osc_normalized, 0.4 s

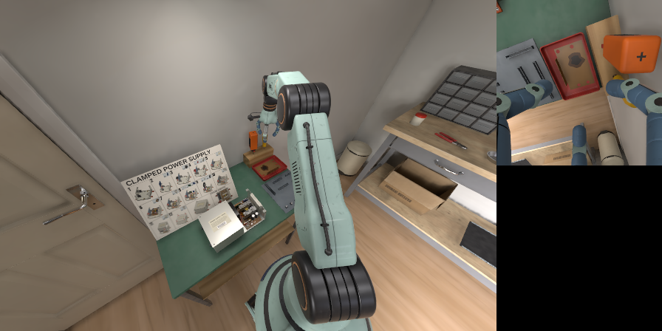R 560 -312 248, 0 1 -100, 65 -76 0, 68, tips 0 -42 147, 36 21 147, -36 21 146. Base. Camera 34 165 769, 56 -39 -73, -57 -82 0

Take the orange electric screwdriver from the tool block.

[0.228, 0.070, 0.048, -0.011, 0.010, 0.745, 0.04, 0.000, 0.000, 0.000, 0.000, 0.000, 0.000, 0.000, 0.000, 0.000, 0.000, 0.000, 0.000]
